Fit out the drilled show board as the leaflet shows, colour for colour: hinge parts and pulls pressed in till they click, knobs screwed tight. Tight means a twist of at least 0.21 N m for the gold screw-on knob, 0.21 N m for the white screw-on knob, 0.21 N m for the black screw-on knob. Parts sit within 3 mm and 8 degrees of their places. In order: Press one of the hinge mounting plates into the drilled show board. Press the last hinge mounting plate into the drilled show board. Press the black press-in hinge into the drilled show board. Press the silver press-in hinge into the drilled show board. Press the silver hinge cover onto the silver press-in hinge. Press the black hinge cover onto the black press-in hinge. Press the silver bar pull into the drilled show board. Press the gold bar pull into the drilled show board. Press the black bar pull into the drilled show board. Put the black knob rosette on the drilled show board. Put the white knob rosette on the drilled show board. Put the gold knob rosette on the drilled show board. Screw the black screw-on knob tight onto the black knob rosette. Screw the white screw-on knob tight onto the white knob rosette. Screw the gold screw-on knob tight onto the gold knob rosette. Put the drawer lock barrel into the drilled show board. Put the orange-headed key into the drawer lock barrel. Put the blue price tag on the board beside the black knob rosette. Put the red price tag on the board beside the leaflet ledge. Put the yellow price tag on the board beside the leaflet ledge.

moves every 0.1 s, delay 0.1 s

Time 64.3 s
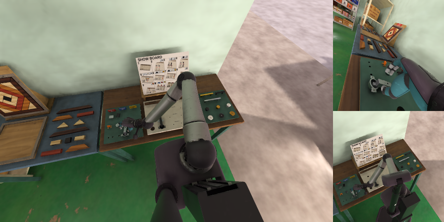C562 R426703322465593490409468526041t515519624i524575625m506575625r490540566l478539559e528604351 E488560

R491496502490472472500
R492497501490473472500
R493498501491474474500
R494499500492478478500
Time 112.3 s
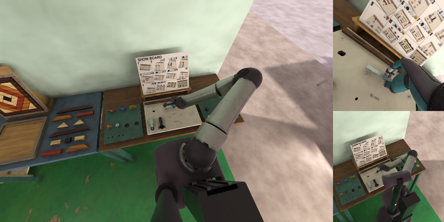C562 R518701372500600500479500598008t515536624i523559625m506559625r490543556l478542551e587586330 E488560

Rt501514495m500493497
hold
hold
R501501498502502500500
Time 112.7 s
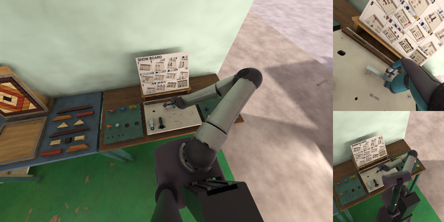C562 R519701372500600500479500598008t515536624i523559625m506559625r490543556l478542551e587587330 E488560

R500503497504503500500
R500503497
R500503498
R500503499501501500500
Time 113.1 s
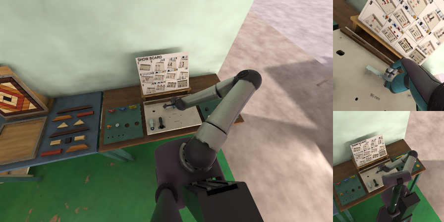C562 R519702372500600503481497598008t515536624i523559625m506559625r490543556l478542551e588590331 E488560

R500504499
R500504499
R500503499
R500502499
